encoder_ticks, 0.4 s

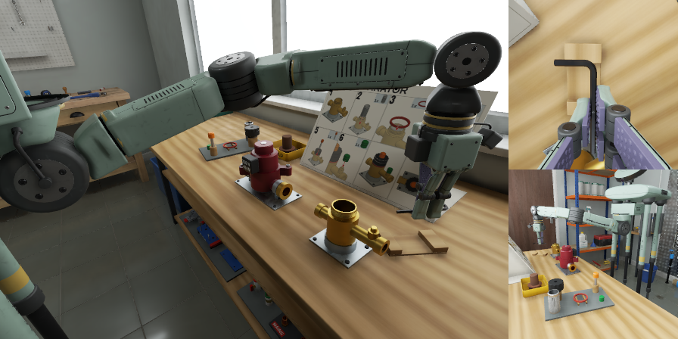R joints 15 105 94 66 74 92 -32, 647 -474 104, 0 -1 -100, -75 -66 1, 4. Torso joints 614. Base. Camera 178 -501 390, 65 61 -45, 65 -75 -7
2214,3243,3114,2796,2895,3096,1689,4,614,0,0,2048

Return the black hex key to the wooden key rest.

2224,3205,3145,2801,2924,3061,1687,0,614,0,0,2048
